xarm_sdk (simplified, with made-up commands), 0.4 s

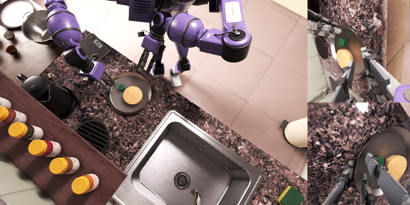R 384 -421 939, 20 35 -91, 46 79 41, 23. L 338 -232 985, 48 -46 -74, -59 45 -67, 23. Camera 804 -252 1888, -29 5 -96, 16 99 0
right.set_servo_cartesian([383.9, -420.5, 938.5, 156.0, 0.1, 150.0])
right.set_gripper_position(154)
left.set_servo_cartesian([337.8, -231.8, 984.6, -138.1, -3.1, -130.1])
left.set_gripper_position(155)

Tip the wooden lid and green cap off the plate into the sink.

right.set_servo_cartesian([383.9, -420.3, 938.2, 156.0, 0.2, 150.0])
right.set_gripper_position(1)
left.set_servo_cartesian([337.7, -231.8, 984.6, -138.1, -3.1, -130.1])
